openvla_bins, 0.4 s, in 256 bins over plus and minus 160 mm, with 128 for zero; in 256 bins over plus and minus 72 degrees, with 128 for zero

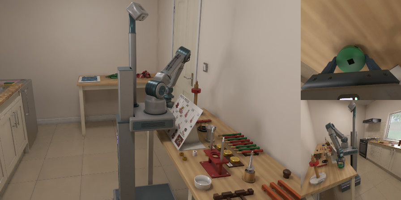R 144 128 2108, -1 96 29, 89 14 -43, 83. Base. Camera 760, 1 -96 -29

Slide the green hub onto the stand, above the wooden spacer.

158 60 126 128 144 133 169 128 128 128
